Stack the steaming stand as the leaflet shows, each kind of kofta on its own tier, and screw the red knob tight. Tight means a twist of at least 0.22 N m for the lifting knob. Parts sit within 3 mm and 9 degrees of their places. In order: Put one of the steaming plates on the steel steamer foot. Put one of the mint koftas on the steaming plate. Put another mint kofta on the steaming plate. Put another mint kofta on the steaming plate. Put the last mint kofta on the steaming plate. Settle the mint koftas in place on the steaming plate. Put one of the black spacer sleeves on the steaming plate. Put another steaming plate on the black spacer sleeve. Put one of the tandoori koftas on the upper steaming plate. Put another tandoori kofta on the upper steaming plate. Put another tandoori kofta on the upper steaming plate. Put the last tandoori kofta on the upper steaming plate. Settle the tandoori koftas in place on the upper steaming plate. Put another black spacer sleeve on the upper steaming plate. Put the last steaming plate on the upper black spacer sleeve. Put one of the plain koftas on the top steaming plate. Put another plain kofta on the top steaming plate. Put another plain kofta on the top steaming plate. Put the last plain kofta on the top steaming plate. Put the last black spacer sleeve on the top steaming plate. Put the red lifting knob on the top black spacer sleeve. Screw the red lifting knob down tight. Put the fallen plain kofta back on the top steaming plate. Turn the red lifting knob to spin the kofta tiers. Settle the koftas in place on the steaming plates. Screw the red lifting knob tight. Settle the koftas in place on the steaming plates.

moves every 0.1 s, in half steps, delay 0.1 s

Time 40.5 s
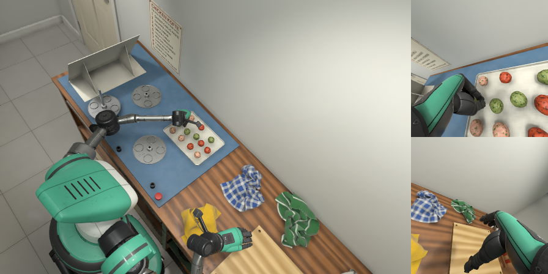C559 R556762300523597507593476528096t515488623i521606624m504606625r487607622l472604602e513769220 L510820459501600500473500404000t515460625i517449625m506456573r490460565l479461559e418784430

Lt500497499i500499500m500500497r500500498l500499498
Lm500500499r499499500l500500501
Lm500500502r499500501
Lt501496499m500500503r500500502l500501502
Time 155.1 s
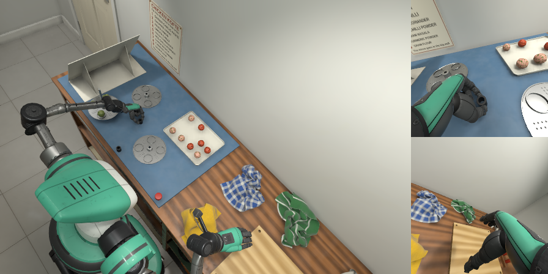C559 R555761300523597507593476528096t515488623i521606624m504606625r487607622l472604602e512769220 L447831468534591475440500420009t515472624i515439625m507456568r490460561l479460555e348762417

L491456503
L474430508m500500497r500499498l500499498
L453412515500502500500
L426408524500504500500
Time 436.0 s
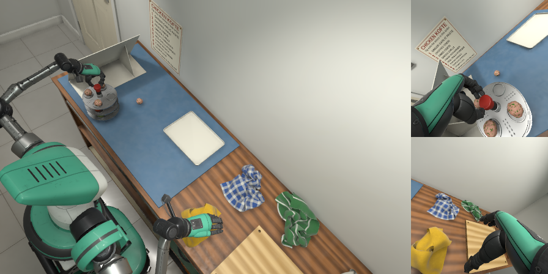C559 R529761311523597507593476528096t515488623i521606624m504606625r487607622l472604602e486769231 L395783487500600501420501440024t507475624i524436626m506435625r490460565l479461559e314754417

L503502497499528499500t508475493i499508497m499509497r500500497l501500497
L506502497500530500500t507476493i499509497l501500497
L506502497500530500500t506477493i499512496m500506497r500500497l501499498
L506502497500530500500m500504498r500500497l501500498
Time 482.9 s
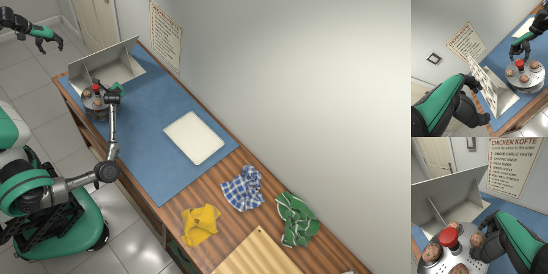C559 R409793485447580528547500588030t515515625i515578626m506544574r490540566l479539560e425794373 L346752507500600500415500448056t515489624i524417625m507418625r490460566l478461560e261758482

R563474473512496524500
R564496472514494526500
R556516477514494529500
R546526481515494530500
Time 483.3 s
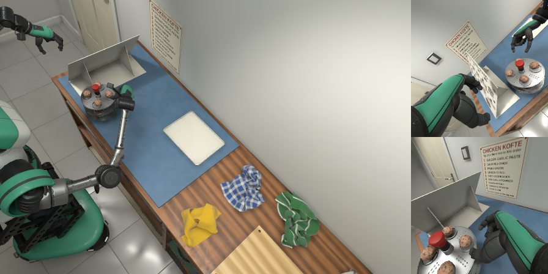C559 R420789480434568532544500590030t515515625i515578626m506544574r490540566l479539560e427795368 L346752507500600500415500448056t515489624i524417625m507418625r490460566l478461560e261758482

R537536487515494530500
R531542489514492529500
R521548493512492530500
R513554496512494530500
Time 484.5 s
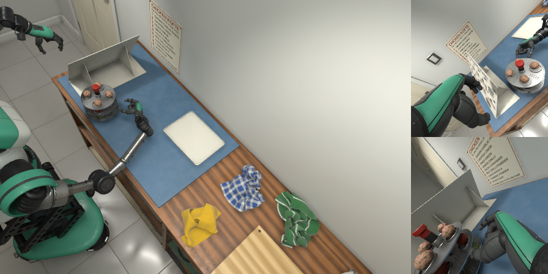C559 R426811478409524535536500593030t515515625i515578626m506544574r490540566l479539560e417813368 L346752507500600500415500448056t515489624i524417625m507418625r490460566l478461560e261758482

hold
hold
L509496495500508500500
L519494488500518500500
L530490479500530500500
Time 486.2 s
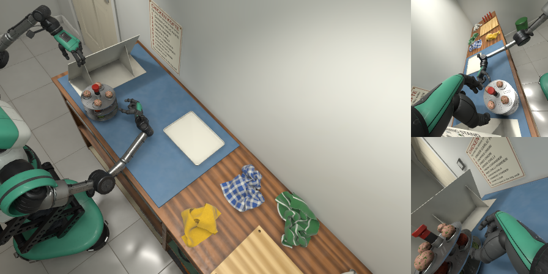C559 R426811479409524535536500593030t515515625i515578626m506544574r490540566l479539560e417813368 L376752492500600500411500546056t515489624i524417625m507418625r490460566l478461560e288750487

L546520481500550500500e568494496
L544524483500550500500e564496491
L541528482500550500500e569504492
L540536484500550500500e567506489
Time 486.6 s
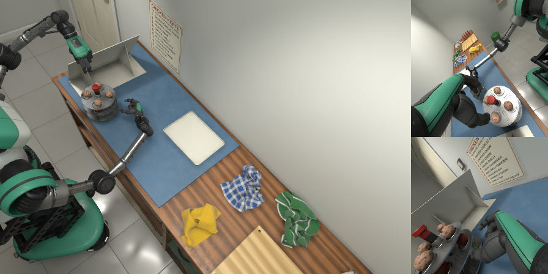C559 R426811479409524535536500593030t515515625i515578626m506544574r490540566l479539560e417813368 L385756488500600500433500574056t515489624i524417625m507418625r490460566l478461560e302749486

L537548487500548500500
L530560491500542500500
L521566493501534499500
L511560497501520499500
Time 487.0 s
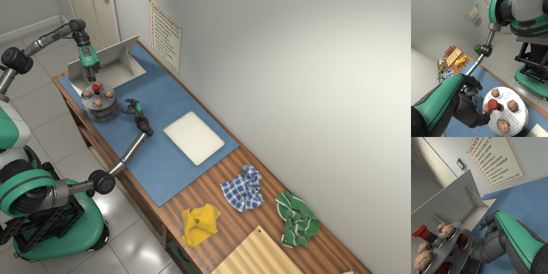C559 R426811478409524535536500593030t515515625i515578626m506544574r490540566l479539560e417813368 L392766485500600500459500591056t515489624i524417625m507418625r490460566l478461560e314751484

L504546499500510500500
L500526500
hold
hold
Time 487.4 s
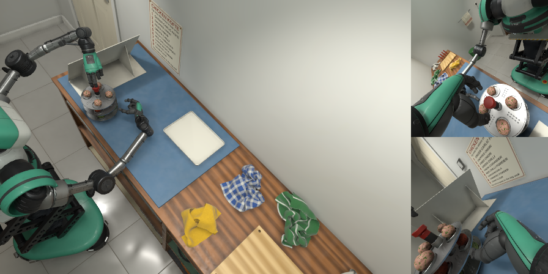C559 R426811479409524535536500593030t515515625i515578626m506544574r490540566l479539560e417813368 L393775485500600500466500594056t515489624i524417625m507418625r490460566l478461560e316756485

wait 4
L499498499
hold
hold
hold
Le493490498
Le493478498
Re504496496 Le492470494
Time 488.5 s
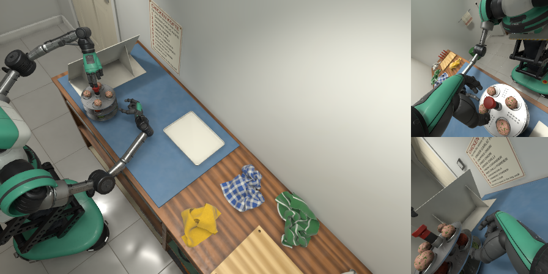C559 R426811479409524535536500593030t515515625i515578626m506544574r490540566l479539560e417813368 L393775485500600500466500594056t515489624i524417625m507418625r490460566l478461560e315756485

Le492472494
Le490470493
Le493472493
hold
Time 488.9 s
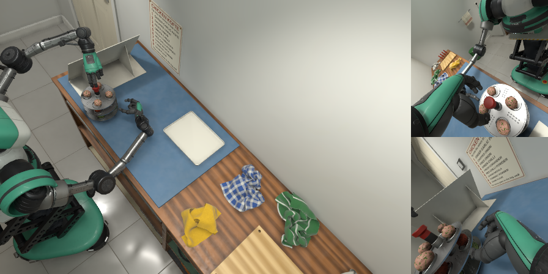C559 R426811478409524535536500593030t515515625i515578626m506544574r490540566l479539560e418812368 L393774485500600500466500594056t515489624i524417625m507418625r490460566l478461560e313750484

hold
hold
hold
L500512497
L499526496t500497500i499503500m500503500
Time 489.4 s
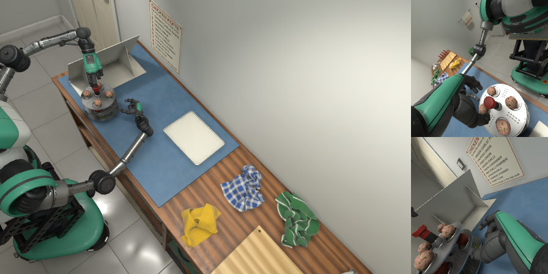C559 R426811479409524535536500593030t515515625i515578626m506544574r490540566l479539560e418813368 L393774485500600500466500594056t515489624i524417625m507418625r490460566l478461560e313748483

L499538496t500496500i499502500m500502500
L499538499t501485499i499507500m500507499r500500498l500500498
L500536500t500497500i500503500m500503500r499500500l501500500
L500528500t501490499i500506500m500506499r500500499l501500499
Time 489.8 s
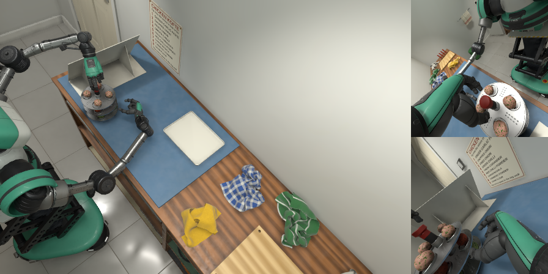C559 R426811479409524535536500593030t515515625i515578626m506544574r490540566l479539560e418813368 L393781485500600500466500594048t515484624i523420625m507421625r490460566l478461559e311751485

L501516499t500504500i501500500m500499500r500500501l500500501e494500500
hold
L499498499i500498500l500500501
L499500499t500498500i500503500m500503500
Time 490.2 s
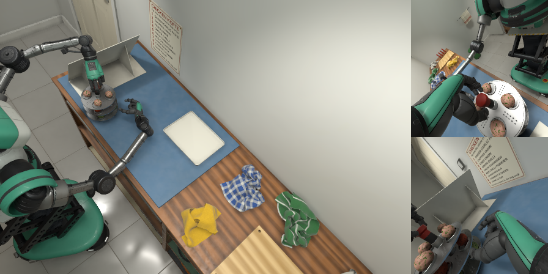C559 R426811479409524535536500593030t515515625i515578626m506544574r490540566l479539560e418812368 L393785485500600500466500594042t515481624i524424625m507423625r490460566l478461559e310751485

Lt500496500i500505500
Li500505500m500504500
Lt500496500i500505500m500504500
Li500505500m500504500
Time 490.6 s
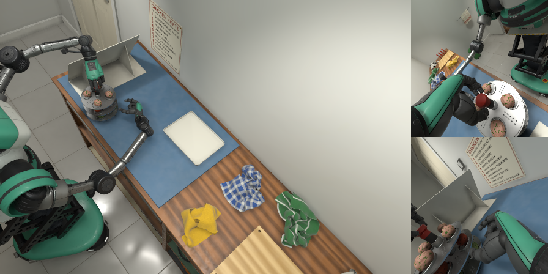C559 R426811479409524535536500593030t515515625i515578626m506544574r490540566l479539560e418813368 L393785485500600500466500594037t515479624i524427625m506426625r490460566l479461560e310752485

Lt500497500i500505500m500504500
Lt499497500i500499500m500499500
hold
Lt500497500
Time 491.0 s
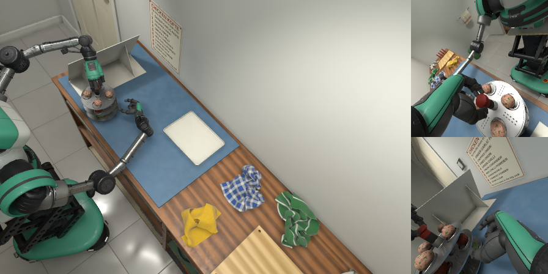C559 R426811478409524535536500593030t515515625i515578626m506544574r490540566l479539560e418813368 L393785484500600500466500594031t515476624i524430626m506429625r490460566l479461560e310752485

Lt500497500
Lt500497500i500501500
Lt500496499i499504499m500503499
Lt501483495i499510498m499509498r500500498l500499498
Lt503472490i498515496m499514496r500500497l501500497
Lt503469488i498516496m499514495l501500497
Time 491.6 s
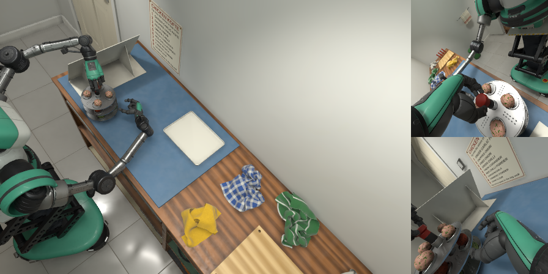C559 R426811479409524535536500593030t515515625i515578626m506544574r490540566l479539560e418813368 L393785485500600500466500594028t515472624i524430625m506429625r490460565l478461559e310752485

Lt504469488i498517496m500515495r500500497l501499497
Lr500500497l501500498
Li498517495l500500498
Lt503469487r500500497l500500498
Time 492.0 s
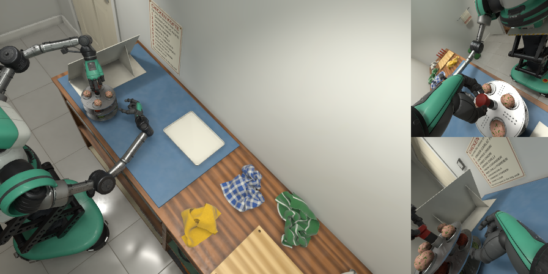C559 R426811479409524535536500593030t515515625i515578626m506544574r490540566l479539560e418813368 L393785485500600500466500594026t515472624i524431626m506430625r490460561l479460555e310752485

hold
Lt504467486m500515494r500499497l500499498
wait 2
L500498500i497518494r500499498l500499498
L500496500
L499494499
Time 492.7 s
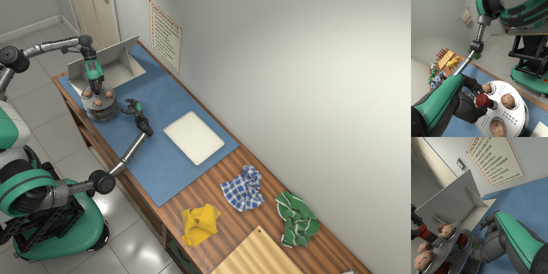C559 R426811479409524535536500593030t515515625i515578626m506544574r490540566l479539560e418813368 L393785485500600500466500594026t515472624i524431625m507430625r490459557l478459552e310752485

Lr499498499
L500492500
L500490500
L499488499
hold
L499486499
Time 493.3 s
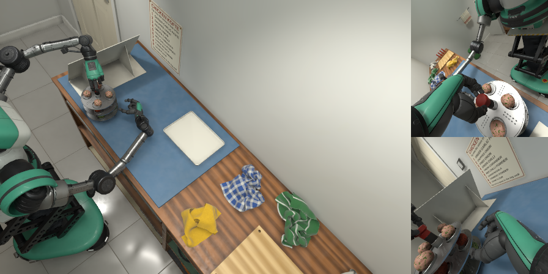C559 R426811479409524535536500593030t515515625i515578626m506544574r490540566l479539560e418813368 L393785485500600500466500594026t515472624i524431625m507430625r490457556l478458551e310751485

L499484499
hold
L499484499
hold
hold
L499484496
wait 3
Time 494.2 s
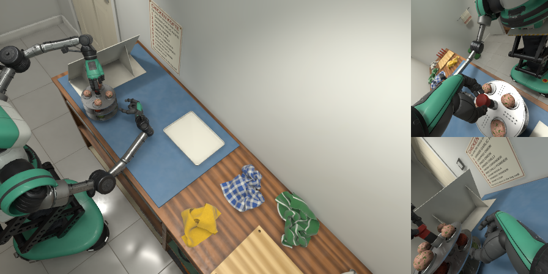C559 R427811479409524535536500593030t515515625i515578626m506544574r490540566l479539560e418813368 L393784485500600500466500594026t515472624i524431625m507430625r490457556l478458551e311751485

hold
Lt504465484m499517493
Lt504464484i497519494
L496484496t504462483i497521493m499520493
L496482496
hold
L499480496
hold
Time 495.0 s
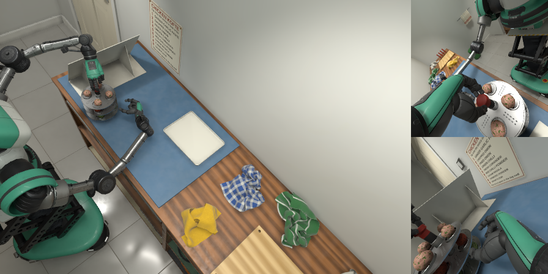C559 R427811479409524535536500593030t515515625i515578626m506544574r490540566l479539560e418813368 L393784485500600500466500594026t515472624i524432625m507430626r490457556l478458551e310751485

L497480494
L496480496
hold
hold
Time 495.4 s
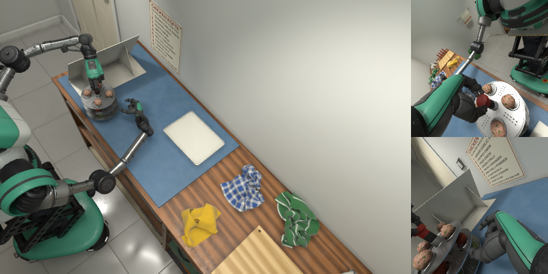C559 R427811479409524535536500593030t515515625i515578626m506544574r490540566l479539560e418813368 L393783485500600500466500594025t515472624i524432625m507430626r490457556l478458551e311751485

hold
hold
hold
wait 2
L497486494
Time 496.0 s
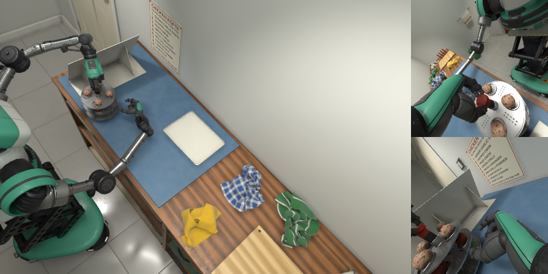C559 R427811479409524535536500593030t515515625i515578626m506544574r490540566l479539560e418813368 L393783485500600500466500594025t515472624i524432625m507430626r490457556l478458551e311751485

hold
hold
L497486497
hold
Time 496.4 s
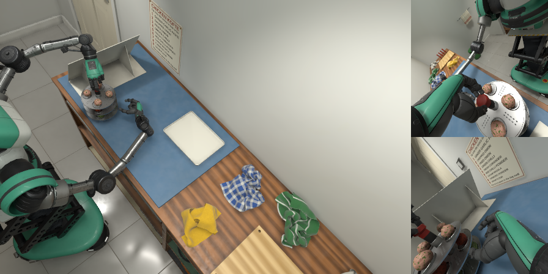C559 R427811479409524535536500593030t515515625i515578626m506544574r490540566l479539560e418813368 L393784485500600500466500594025t515472624i524432625m507430626r490457556l478458551e311751485

hold
L497486494
hold
L497488497
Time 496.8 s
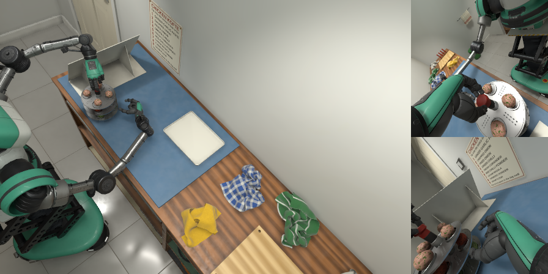C559 R427811479409524535536500593030t515515625i515578626m506544574r490540566l479539560e418813368 L393784485500600500466500594025t515472624i524432625m507430626r490457556l478458551e311751485

hold
L499490499
hold
L500492497
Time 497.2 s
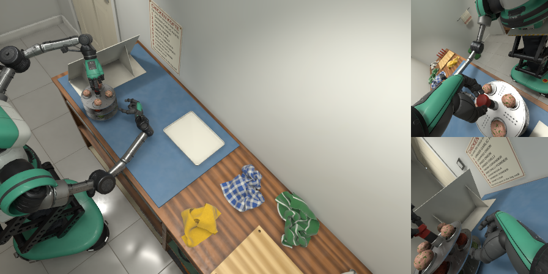C559 R426811479409524535536500593030t515515625i515578626m506544574r490540566l479539560e418813368 L393784485500600500466500594025t515472624i524432625m507430626r490457556l478458551e311751485

L500494497
L500496497
L501496499
L503498500
hold
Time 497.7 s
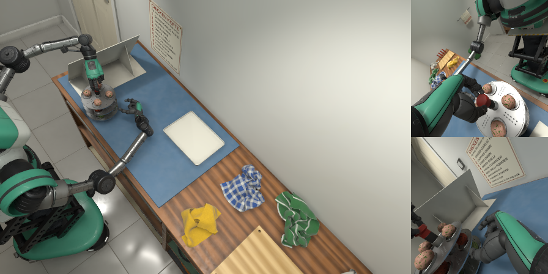C559 R426811479409524535536500593030t515515625i515578626m506544574r490540566l479539560e418813368 L393784485500600500466500594025t515472624i524432625m507431626r490457556l478458551e311752485

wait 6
L501500499
L499502499
hold
L499502499t503471489i498515495m499514494
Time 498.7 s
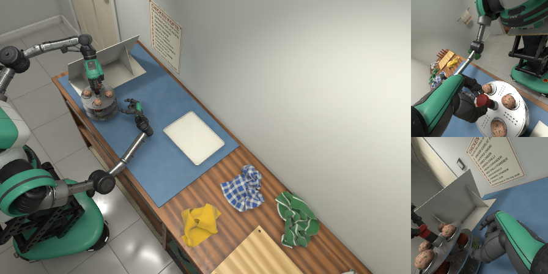C559 R426811479409524535536500593030t515515625i515578626m506544574r490540566l479539560e418813368 L393784485500600500466500594025t515472624i524432625m507431626r490457556l478458551e311752485

Lt501490498i499505499m500505499
Lt500501500i500499500m500499500
L500502500t500501500i500498500
Lt500501499i500498500m500498500
Li500497500m500497500
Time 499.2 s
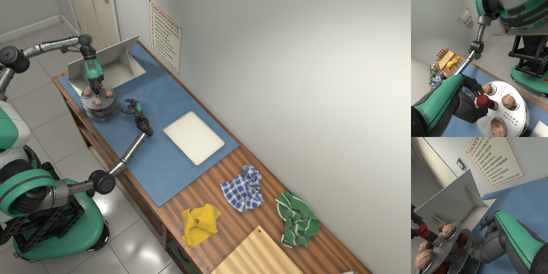C559 R426811478409524535536500593030t515515625i515578626m506544574r490540566l479539560e418813368 L393784485500600500466500594030t515475625i524430625m507429626r490457556l478458551e310752486

Lt500506500i500494500m500494500r500501501l500501501
Lt500512500i500490500m500491499r500501502
Lt500510500i500493500m500494499r500502506l500501504
Lt500505500i499498500m500498499r500501504l501502505
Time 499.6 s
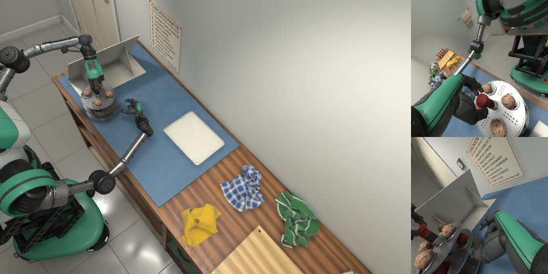C559 R426811479409524535536500593030t515515625i515578626m506544574r490540566l479539560e418813368 L393785485500600500466500594041t515480624i524424626m507423626r490458557l478459551e310752486

Ll501501506
Lr501502503l501500503
Lr501502503l500500503
L499502499r500501503
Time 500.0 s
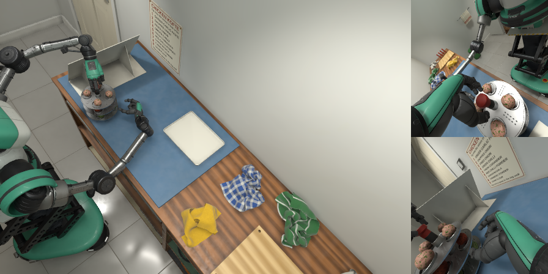C559 R426811479409524535536500593030t515515625i515578626m506544574r490540566l479539560e418813368 L393785485500600500466500594049t515485624i523422626m507421625r490459561l478461557e310752486

L499506499499500499500
L499510501496500498500r500500502l501500501
L499512501496500498500r500499502
L499512501496500498500
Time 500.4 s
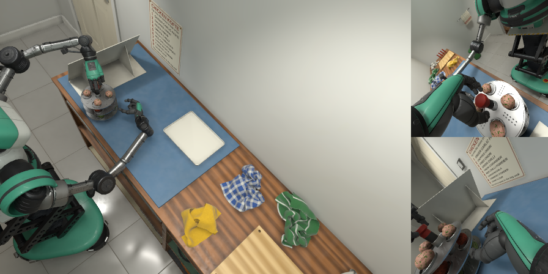C559 R426811479409524535536500593030t515515625i515578626m506544574r490540566l479539560e418813368 L393786485501600499466501594048t515485624i523422626m507421625r490461565l478461559e310753486

L500510500
hold
hold
Lt500497500i500503500m500502500
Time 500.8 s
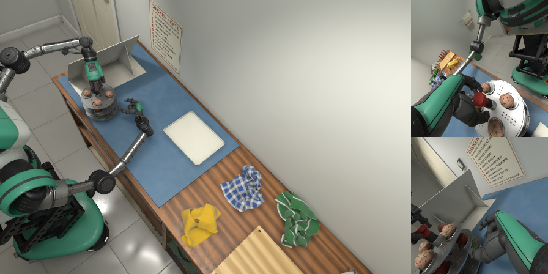C559 R426811479409524535536500593030t515515625i515578626m506544574r490540566l479539560e418813368 L393788485501600497466503594048t515485624i523422626m507421625r490460566l479461560e310754486

Lt500495500i500505500m500505500
Li500505500
Lt500496500i500505500m500505500
Lt500496500i500505500m500505500
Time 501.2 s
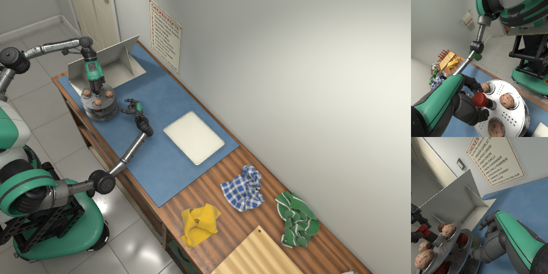C559 R426811479409524535536500593030t515515625i515578626m506544574r490540566l479539560e418813368 L393788485501600497466503594040t515481624i523427626m507426625r490460566l479461560e310754486

Lt500496500i500505500m500505500
Lt499496500i500501500m499500500
Lt499496500m500499500
Lt500496500
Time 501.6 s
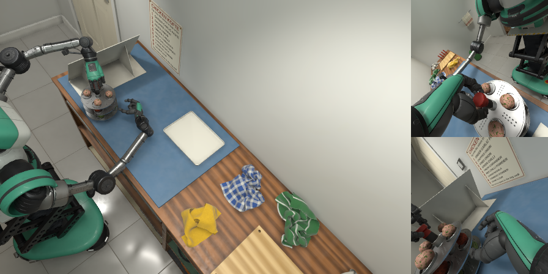C559 R426811478409524535536500593030t515515625i515578626m506544574r490540566l479539560e418813368 L393788485501600497466503594032t515476624i524430626m506428625r490460566l479461560e310754486

Lt500495500
Lt500495500
Lt500494498i500505499m500504499
Lt502481494i499512497m499511497r500500497l500500498
Lt504469487i498519494m499517494
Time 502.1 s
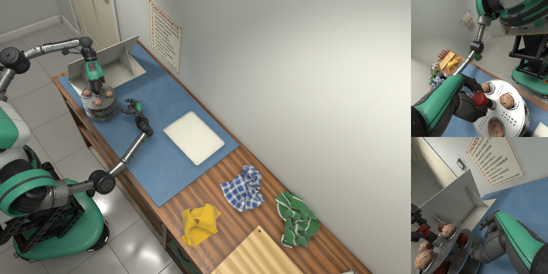C559 R426811479409524535536500593030t515515625i515578626m506544574r490540566l479539560e418813368 L393788485501600497466503594029t515473624i524430626m507428625r490460566l479461560e310754486

Lt504466485i498519494m499517493r500500497l501500497
Lt504467486i498519494m500515494r500500497l501500497
Lr500500497
Lr500500497l500500498
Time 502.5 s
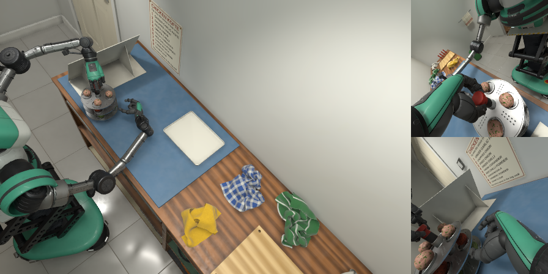C559 R426811479409524535536500593030t515515625i515578626m506544574r490540566l479539560e418813368 L393789486501600497466503594022t515469623i525432625m506432624r490460562l479461556e310754486

Lr500500497l500500498
hold
L499492496t504467485i496520494m499515494r500499497l500499498
hold
L499488496
